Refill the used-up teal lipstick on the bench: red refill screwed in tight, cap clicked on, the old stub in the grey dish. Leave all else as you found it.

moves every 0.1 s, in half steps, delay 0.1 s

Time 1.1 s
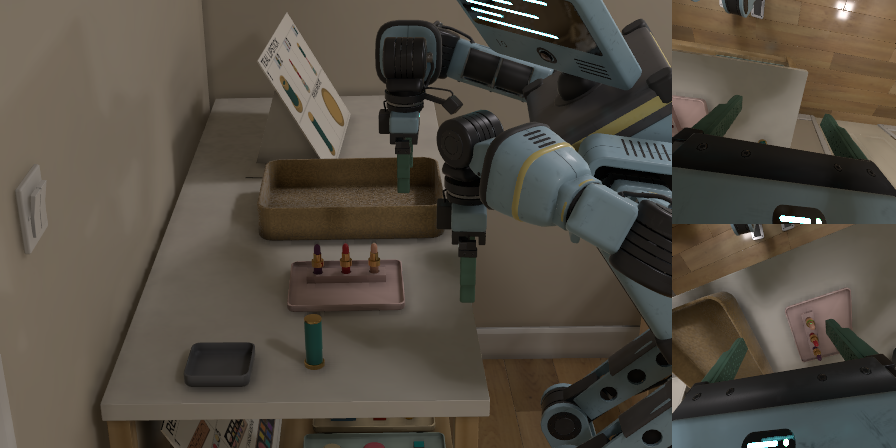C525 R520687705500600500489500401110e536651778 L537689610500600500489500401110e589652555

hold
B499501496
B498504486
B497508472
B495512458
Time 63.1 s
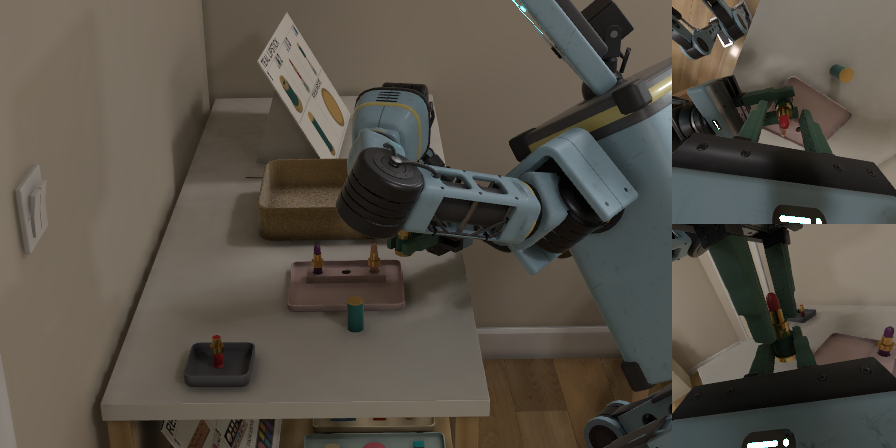C525 R514703668427500431431500573024e602737755 L518696671500600500405500470046e505648595

L494448495500496500500
L487438488500492500500
L473456473500482500500e510508479
L455494455498472500500e508538461
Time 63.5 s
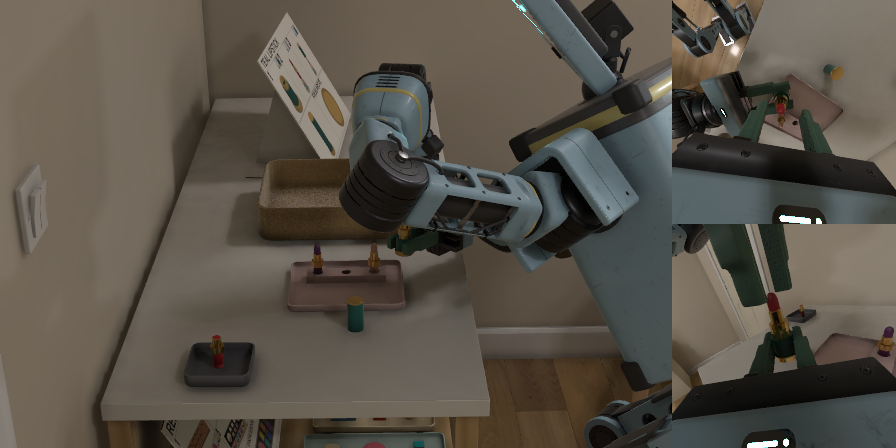C525 R514703668427500431431500573024e602737755 L516686669500600500405500467046e507645594

L444526443498466500500
L444538443500464500500
L450548448500464500500
L455558453498464502500
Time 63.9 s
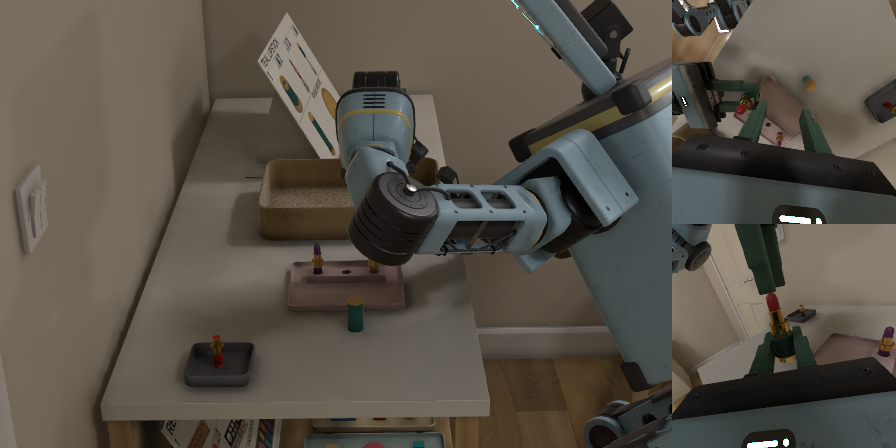C525 R514703668427500431431500573024e602737755 L506689658500600501416501446046e510655584

L464568462498464502500
L475574473500464500500
L486572484500468500500
L493564491500474502500
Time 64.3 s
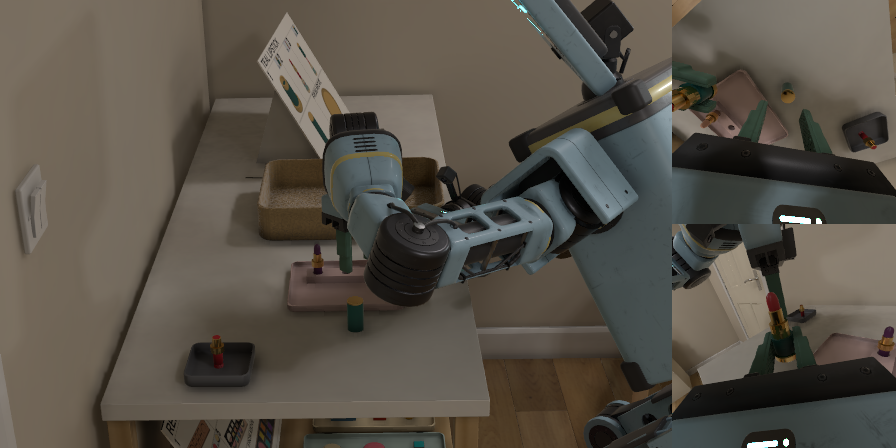C525 R514703668427500431431500573024e602737755 L498704650501600500434501425046e514665577

L498544498500482502500
L500518500
hold
hold
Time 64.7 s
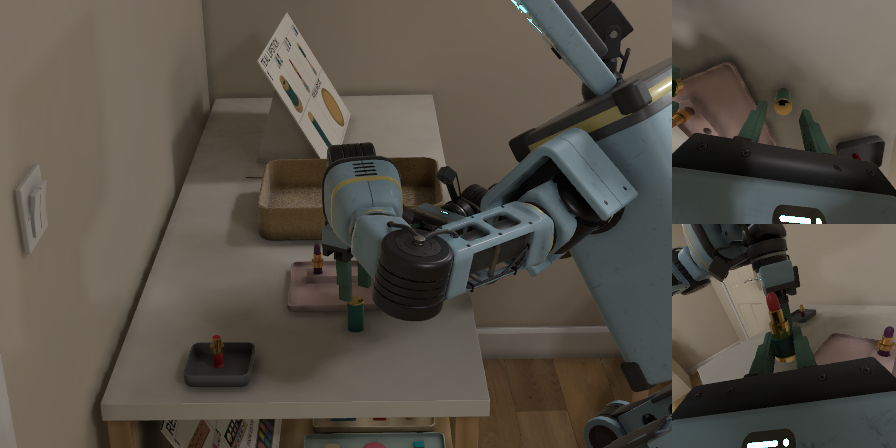C525 R514703668427500431431500573024e602737755 L497713649500600500445500417046e515669575

hold
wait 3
L500516502
L498534504
L498542504
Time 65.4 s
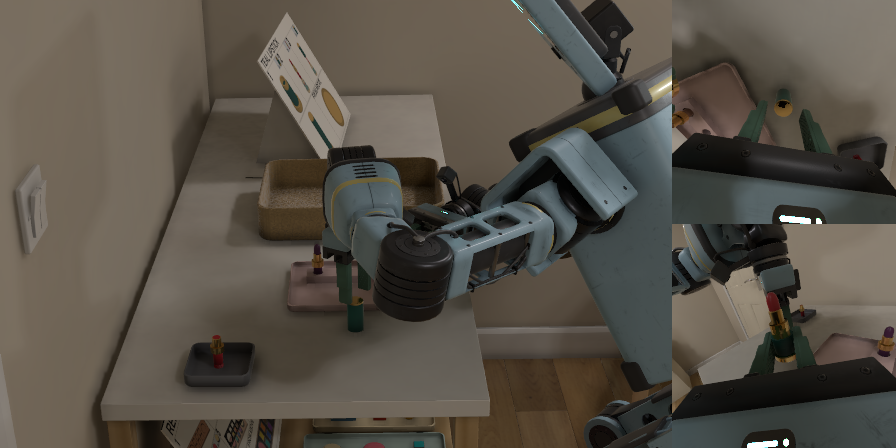C525 R514703668427500431431500573024e602737755 L497716649500600500445500417046e515669575

L500542502
L500536500
L500528498
L500514500
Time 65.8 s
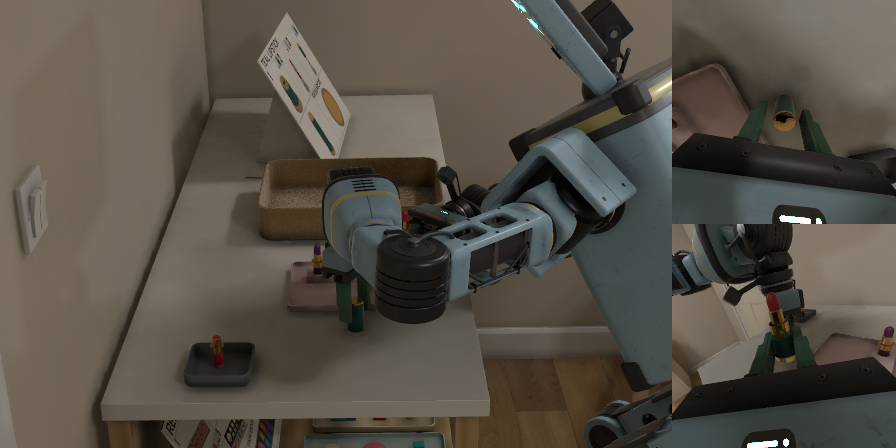C525 R514703668427500431431500573024e602737755 L496723650500600500445500417046e515670575

hold
L500500500
L500500500500500500460
L500500500500500500460
L500500500500500500460
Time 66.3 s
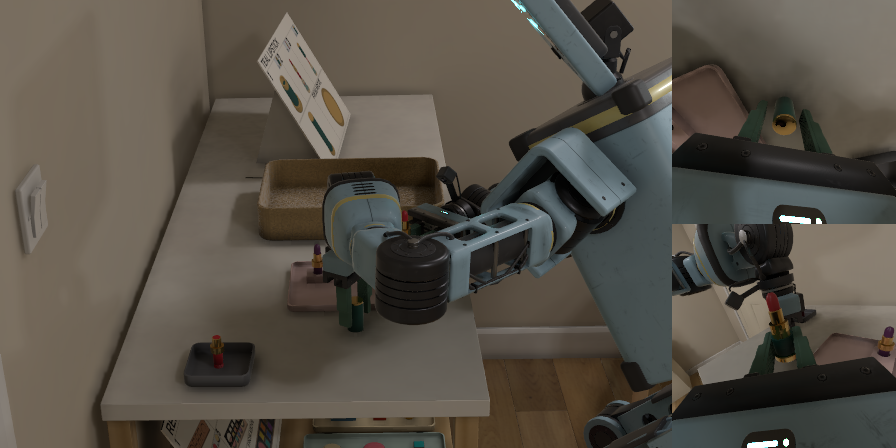C525 R514703668427500431431500573024e602737755 L496725650500600500445500417039e515670575

L500500500500500500468
hold
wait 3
L500470500500498500500
L500438500500494500500
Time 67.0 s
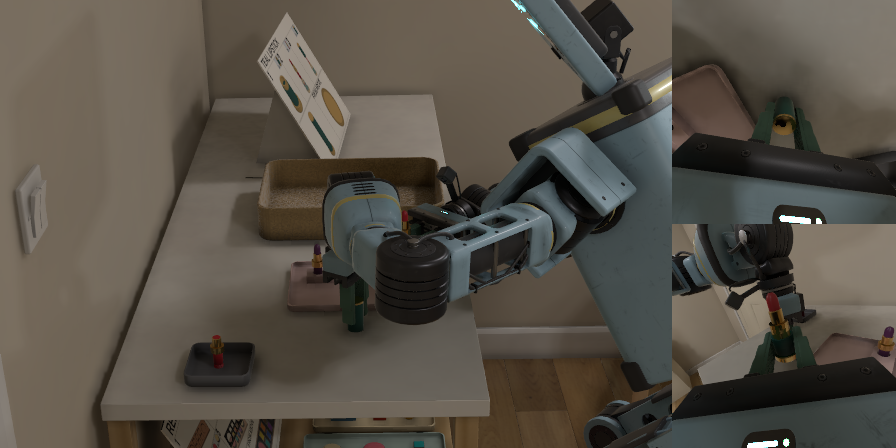C525 R514703668427500431431500573024e602737755 L496725650500600500445500417026e515670575

L502414504500492500500
L505400507500492500500
L509396511500490500500
L514396516500490500500e485458526
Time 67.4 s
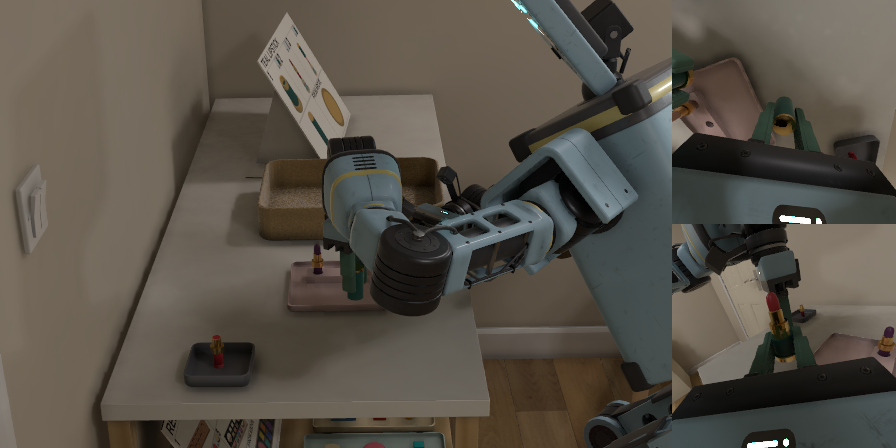C525 R514703668427500431431500573024e602737755 L497708650500600500449500414026e514666576

L523400525498492498500e482450532
L534408534498492498500e482444538
L549422548500490500500e485434545
L560440559500490500500
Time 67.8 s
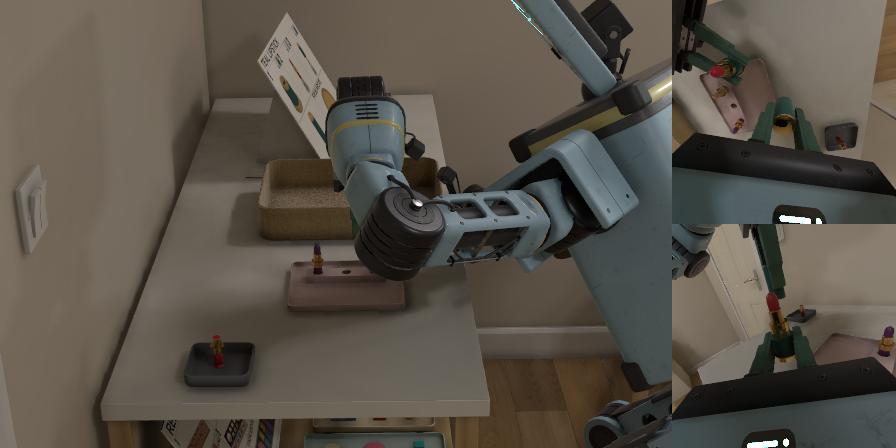C525 R514703668427500431431500573024e602737755 L502686655500600500455500411026e511655583

L563458563500492500500
L562478559500492498500
L542508539502494498500
L518530518502496498500
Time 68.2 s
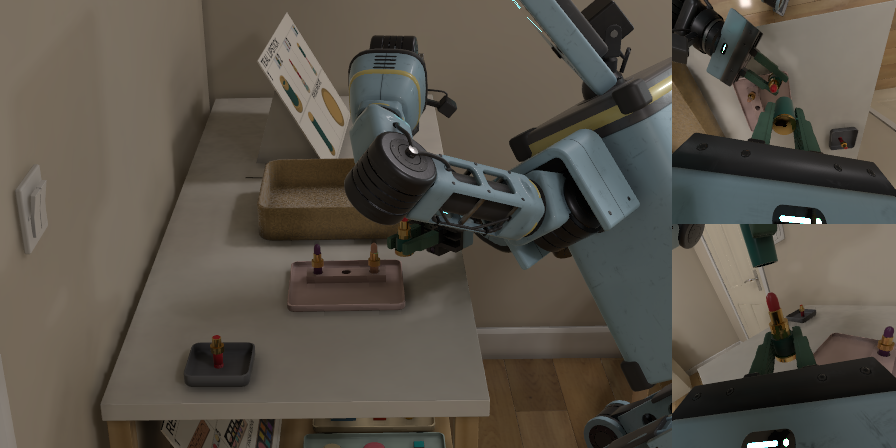C525 R514703668427500431431500573024e602737755 L515676668500600499462499408026e509641594

L506526505
L500510500
hold
hold
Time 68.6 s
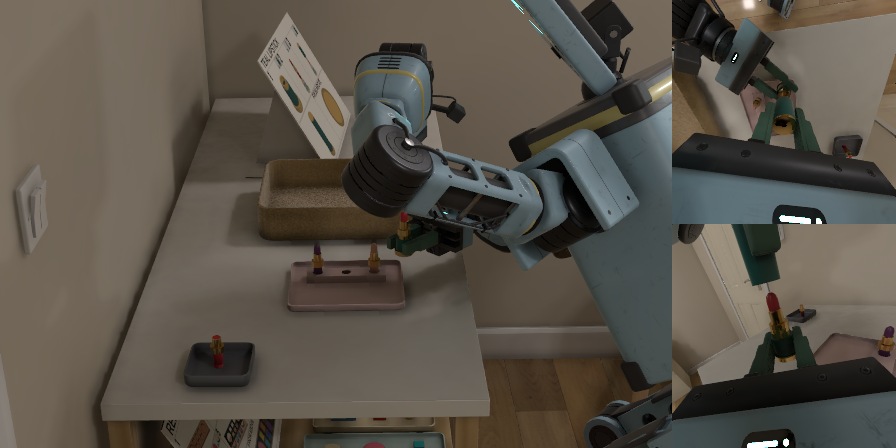C525 R514703668427500431431500573024e602737755 L518680670500600500463500407026e508640596

hold
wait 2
L500516500
L500530500
L500538500
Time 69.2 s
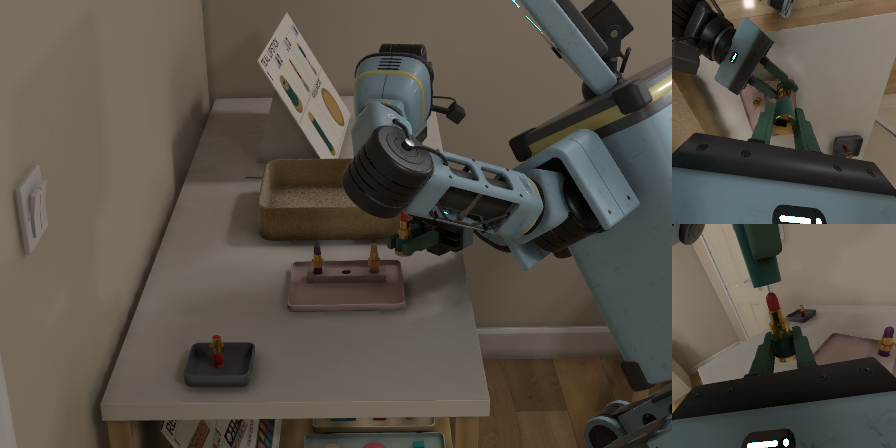C525 R514703668427500431431500573024e602737755 L518682671500600500463500407026e508641596

L500538500
L500534500
L500528500
L500516500
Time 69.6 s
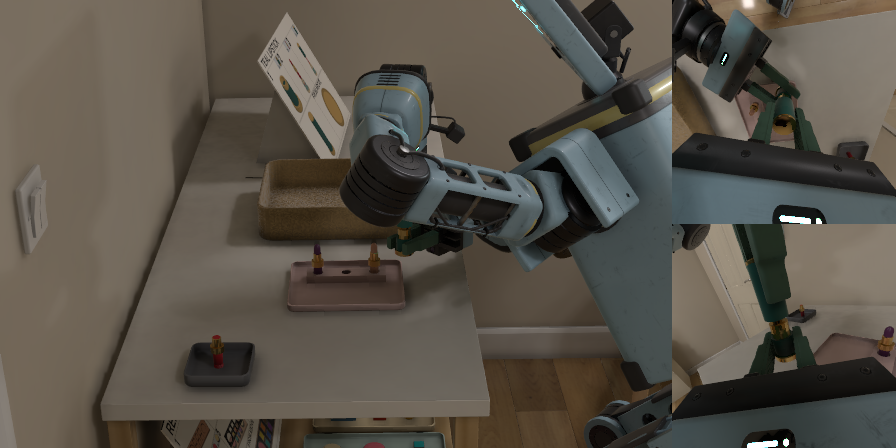C525 R514703668427500431431500573024e602737755 L518690671500600500463500407026e507644595

hold
L500500500
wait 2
L500504500
L500510500e496510502
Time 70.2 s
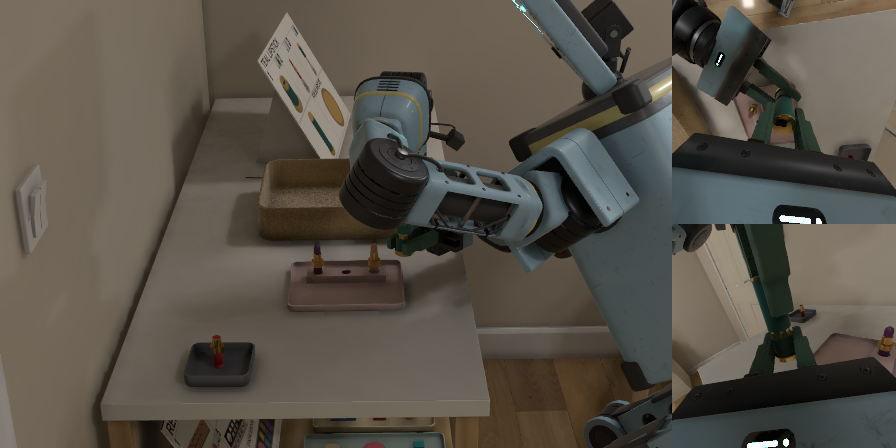C525 R514703668427500431431500573024e602737755 L518692671500600500463500407026e507644595

L500512500
L500512500
L500512500
L502514500
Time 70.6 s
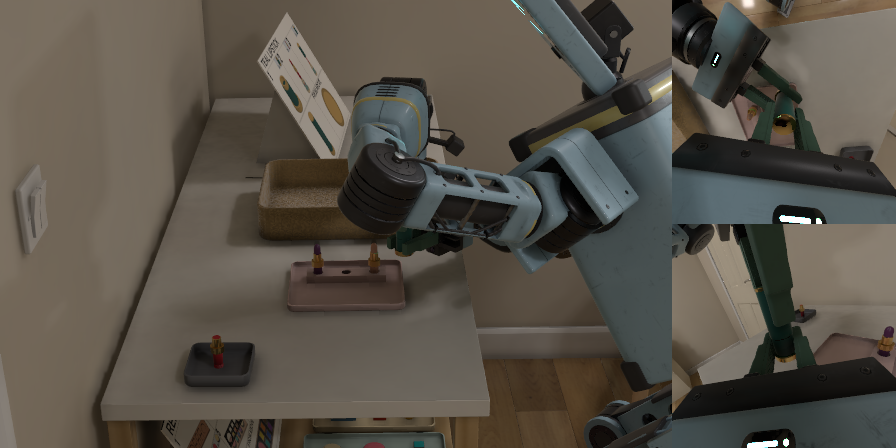C525 R514703668427500431431500573024e602737755 L517694671500600500463500407026e506646595

L502516500
L502518498
L500516498
L500512498
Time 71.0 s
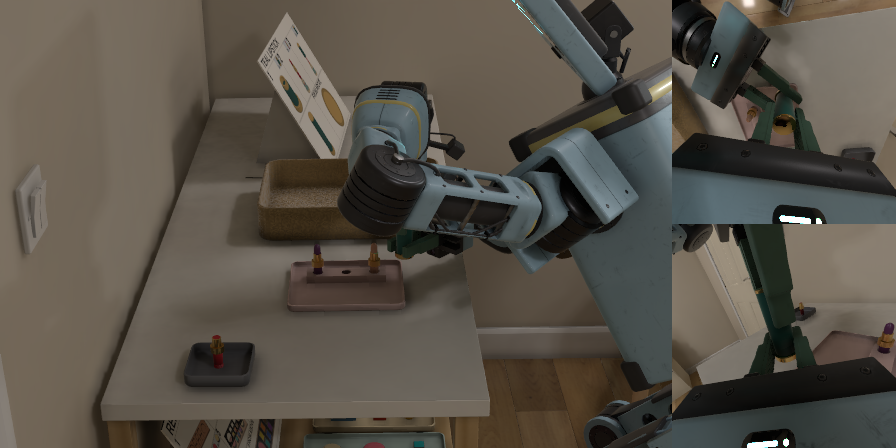C525 R514705668427501431431500573024e603737756 L518696671500600501463501407026e506647595

L500502498
L502494500
L502498500
hold
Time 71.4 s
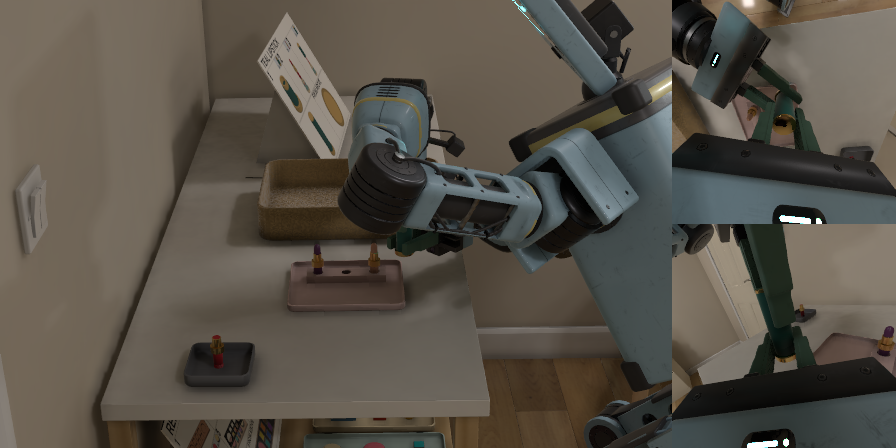C525 R514703668427500431431500573024e602737755 L518694671500600500463500407026e506646595

L500504498500500500500
hold
R500500500500500500540
R500500500500500500540
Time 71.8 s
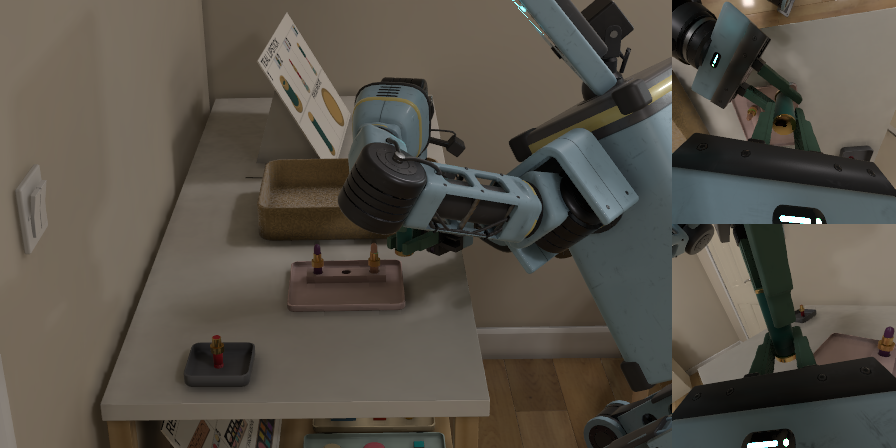C525 R514703668427500431431500573024e602737755 L518694671500600500463500407026e506646595

R500500500500500500540
R500504502500500498529
hold
hold
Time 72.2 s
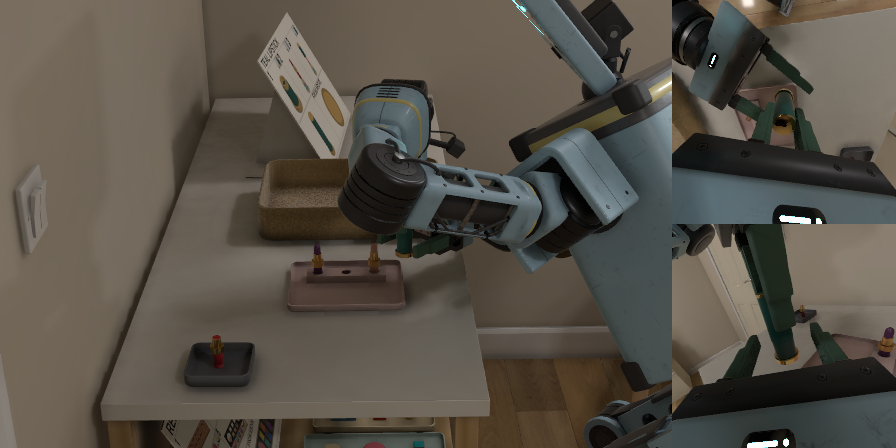C525 R514703668427500431431501573070e602737755 L518695670500600500463500407026e506646595

hold
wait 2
R509500509
R520500518
R531502528
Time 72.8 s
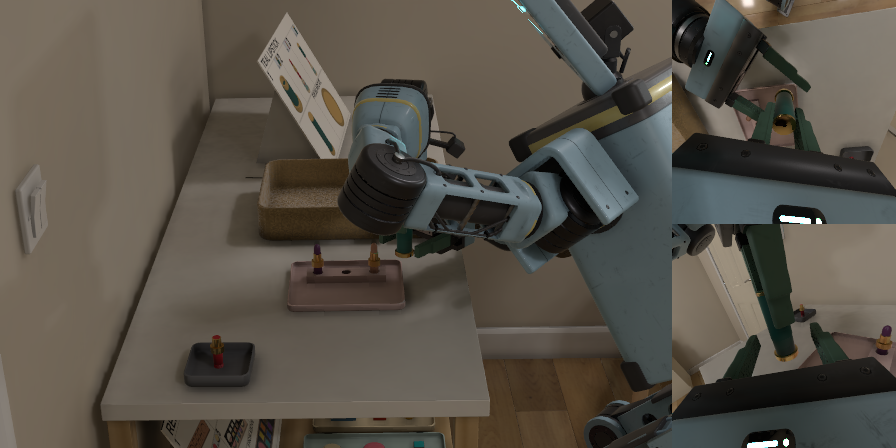C525 R515703670427500431431501573070e603737756 L518695670500600500463500407026e506646595

R538502535
R538500537
R533500532
R520500518
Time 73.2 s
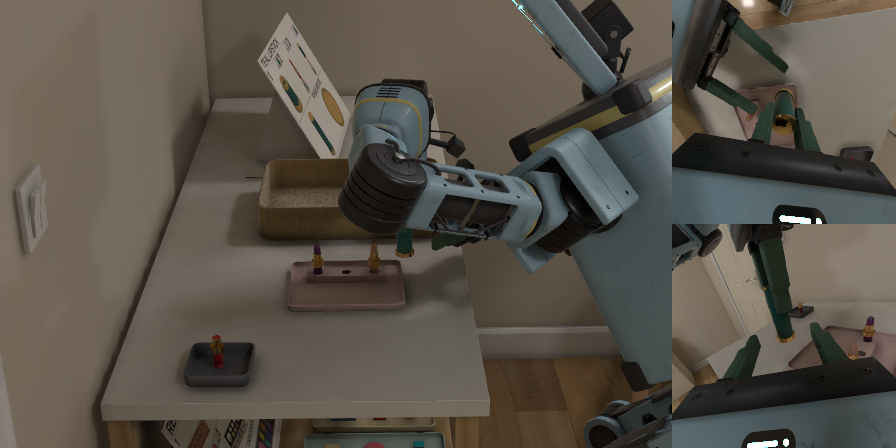C525 R523703677427500431431501573070e610739762 L518695670500600500463500407026e506646595

hold
R500500500 L500500500
hold
L498500498
L484504480
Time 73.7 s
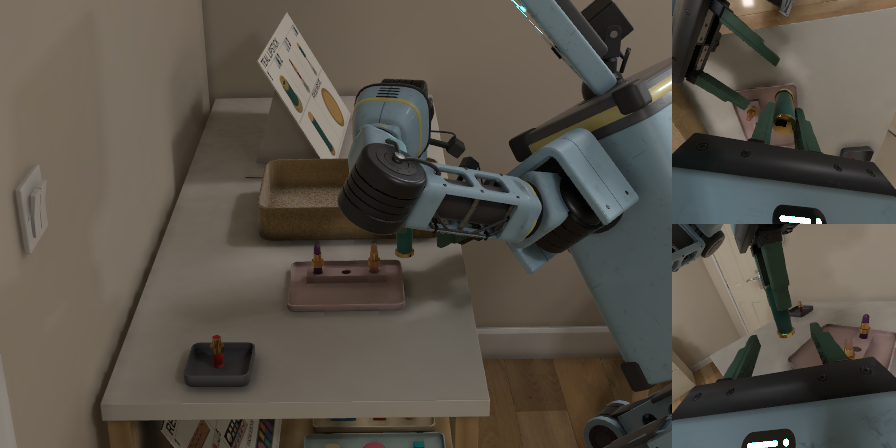C525 R525703679427500431431501573070e612740765 L518695670500600500463500407026e506646595

L466510458
L453514438
L444516427
L440518425
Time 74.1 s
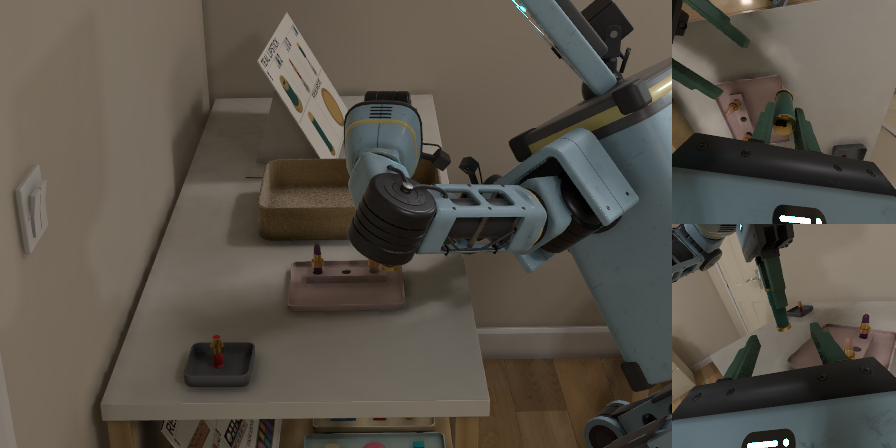C525 R525703679427500431431501573070e612739765 L510697660500600501463501407026e509653586

L438520423
L439520421
L440520423
L440520423498498502500
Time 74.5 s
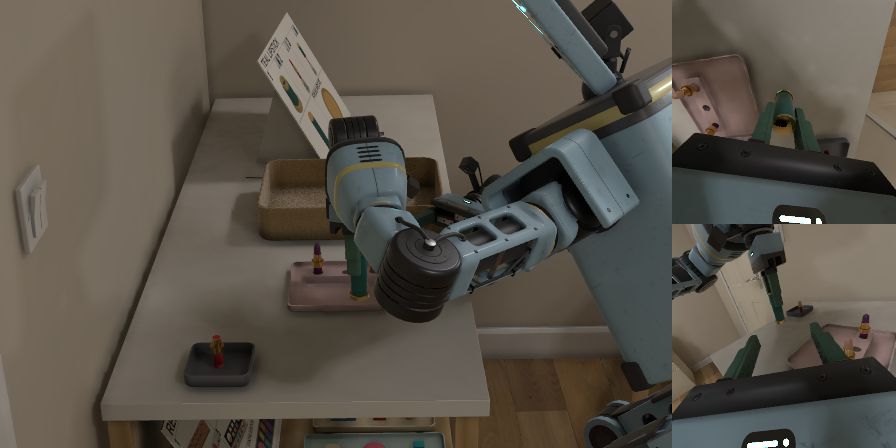C525 R525703679427500431431501573070e612739765 L497702643501600501463501407026e517668574

L440522423
L442528425
L447534434e526530481
L463544454e522516484
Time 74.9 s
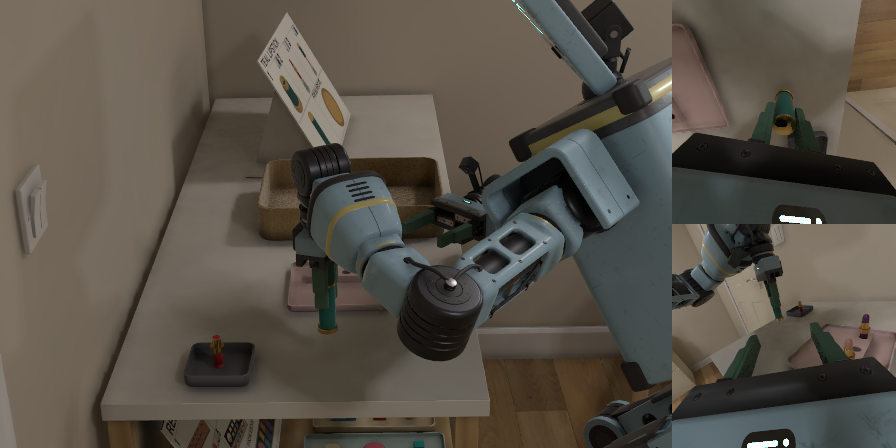C525 R525703679427500431431501573070e612739765 L484708627500600501464501407026e524679568

Re498498504 L481548476e515514490
L491540491
L496526498
L500514500
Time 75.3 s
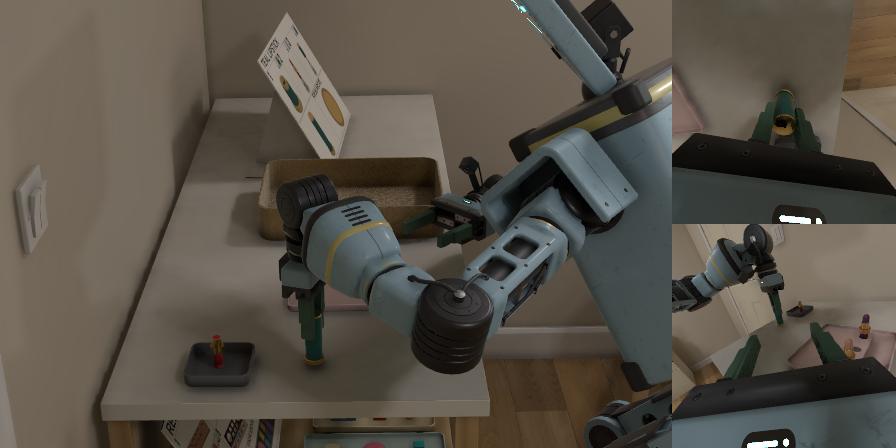C525 R525703678427500431431501573070e612739765 L480717622500600500464500407026e527683565

L500506500500502500534
L500502500
hold
hold
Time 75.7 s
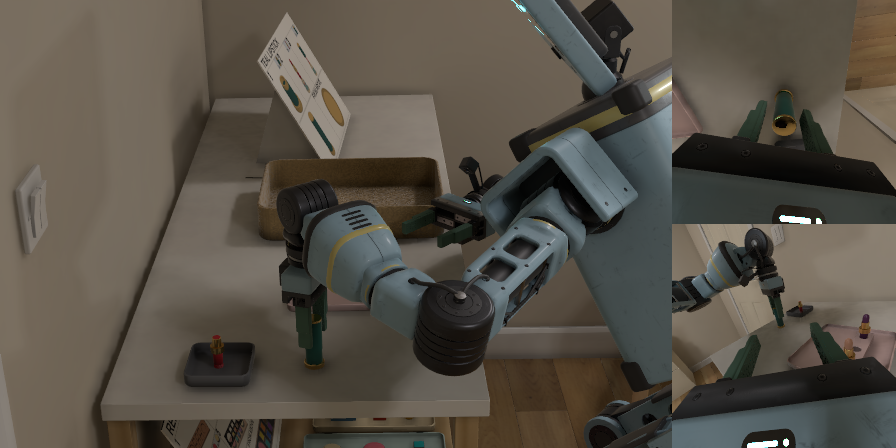C525 R525703679427500431431501573070e612739765 L480718622500600500463500407054e528683565

hold
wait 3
L500478500
L500452500
L500432502
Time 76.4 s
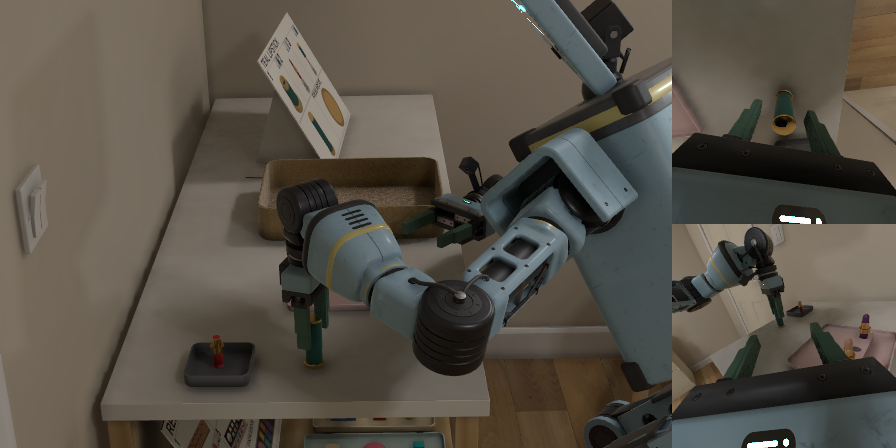C525 R525703678427500431431501573070e612739765 L480716622500600500463500407060e527683565

L500424502
L500430500
Re500500500 L500444500e487470509
L498468500e494478503
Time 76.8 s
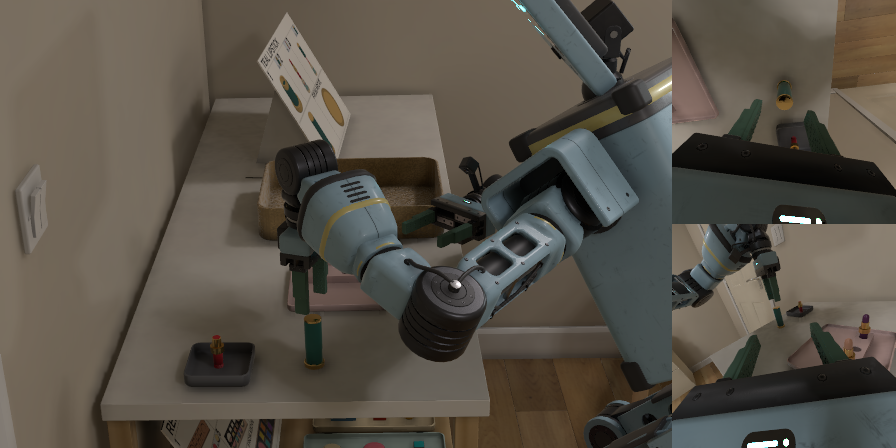C525 R525703679427500431431501573070e612739765 L480701622500600501463500407060e524678567

L500490502e496490502
hold
hold
hold
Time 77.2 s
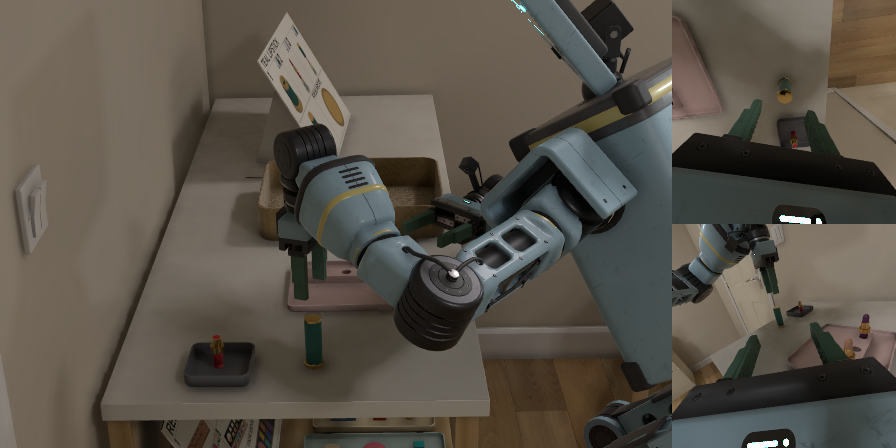C525 R525703679427500431431501573070e612739765 L480697622500600500463500407060e523675568

hold
hold
hold
hold
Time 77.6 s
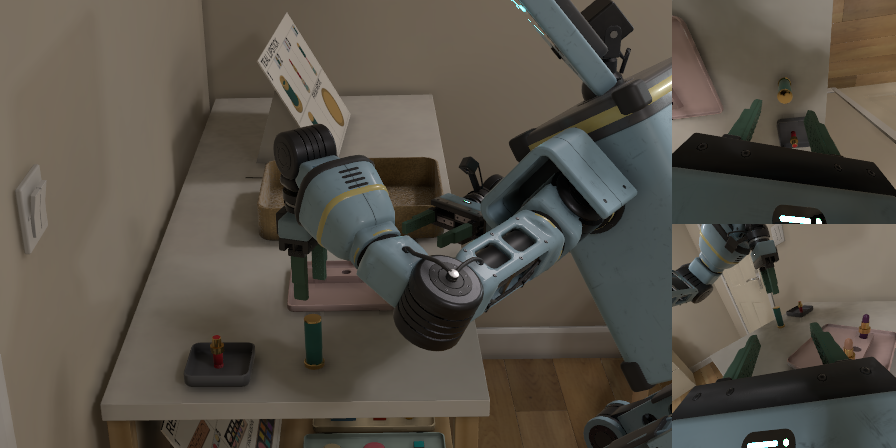C525 R525703679427500431431501573070e612739765 L480697623500600500463500407060e523675568

hold
hold
hold
hold
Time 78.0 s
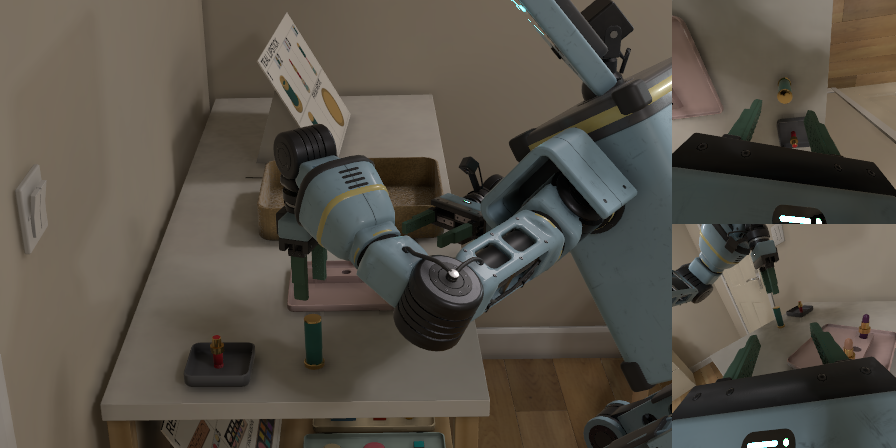C525 R525703679427500431431501573070e612739765 L480697622500600500463500407060e523675568

done
